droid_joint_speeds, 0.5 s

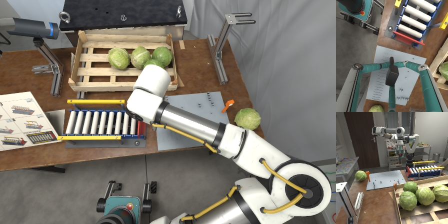R joints 139 58 -114 130 111 -86 73, 481 -233 225, 4 -2 -100, 99 -11 5, 9, tips 0 -12 198, 9 6 198, -9 5 198. Torso joints 253. Base. Camera 227 -263 868, 41 -2 -91, 3 -100 3

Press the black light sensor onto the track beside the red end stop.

[-0.12, -0.35, 0.03, 0.28, -0.10, 0.32, 0.60, 0.85, 0.000, 0.000, 0.000, 0.000, 0.000, 0.000, 0.000, 0.000, 0.000, 0.000, 0.000, 0.000, 0.000]
